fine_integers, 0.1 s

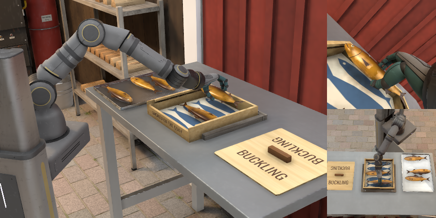R 367 -541 929, 39 -31 -87, 65 -58 50, 43, tips 13 10 104, 18 66 105, 4 66 105. Base. Camera -1083 -807 1525, 87 29 -41, 29 -96 -5
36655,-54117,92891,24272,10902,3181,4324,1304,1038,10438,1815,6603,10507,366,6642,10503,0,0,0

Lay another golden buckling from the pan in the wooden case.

36771,-54265,92155,24274,10901,3181,2841,1366,1982,10345,1775,6037,10427,365,6333,10439,-2,10,4
